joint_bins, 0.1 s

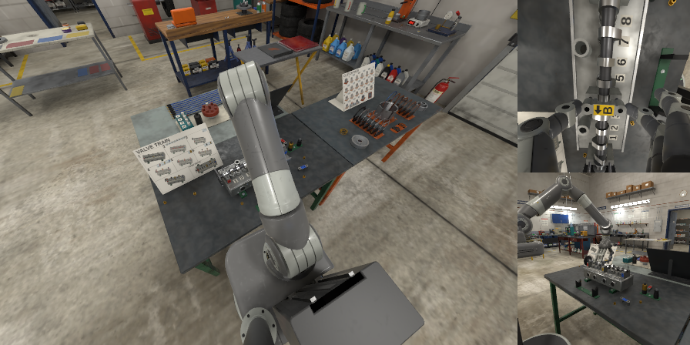R joints -1 43 -22 99 9 49 128, 606 -153 202, 0 0 -100, -99 -11 0, 71, tips 0 -48 174, 30 94 176, 0 46 176, -30 105 172. Torso joints 900. Base. Head -26 55. Camera 5 124 959, 52 -25 -82, -44 -90 0

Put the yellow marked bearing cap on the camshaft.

128 130 129 129 130 125 128 93 128 128 128 128 128 128 128 128 128 128 128 128 128 128 128 128 128 128
